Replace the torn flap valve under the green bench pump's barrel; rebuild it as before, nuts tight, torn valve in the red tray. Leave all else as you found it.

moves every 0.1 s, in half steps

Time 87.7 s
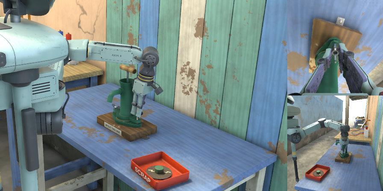C520 R499656624484598510447500415016e419592608

R502512499
R500512500
R500512500
R500510500
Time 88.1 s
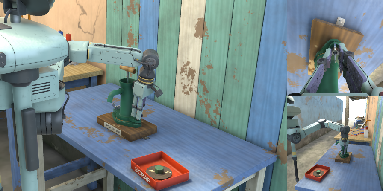C520 R499659624484598510447500415016e419593609

R500508500500502500500
R500502500500516500500e496494498
R500502500500528500500
R500502500500520500500
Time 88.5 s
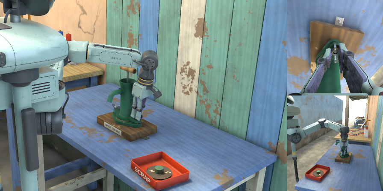C520 R499660625485598512438500422016e419593608

hold
hold
R502502499502500499537
hold
